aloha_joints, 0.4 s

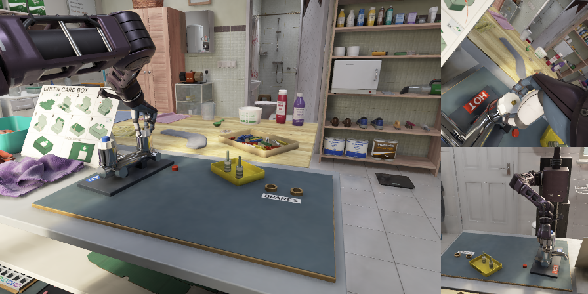R joints 101 16 -118 71 72 -50 69, 650 -38 938, 1 1 -100, 100 -1 1, 34, tips 12 15 104, 21 63 105, 3 61 104, -8 36 47, -18 35 42. Torso joints 639. Base. Camera -88 -573 1155, 90 32 -30, 34 -94 -1
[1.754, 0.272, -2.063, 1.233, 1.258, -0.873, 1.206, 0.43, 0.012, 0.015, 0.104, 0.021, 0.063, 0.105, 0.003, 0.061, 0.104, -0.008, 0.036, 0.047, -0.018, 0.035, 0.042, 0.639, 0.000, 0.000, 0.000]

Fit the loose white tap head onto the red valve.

[1.724, 0.286, -2.067, 1.221, 1.275, -0.805, 1.097, 0.24, 0.018, 0.054, 0.088, 0.018, 0.040, 0.098, 0.004, 0.042, 0.098, -0.009, 0.036, 0.046, -0.017, 0.034, 0.043, 0.639, 0.000, 0.000, 0.000]
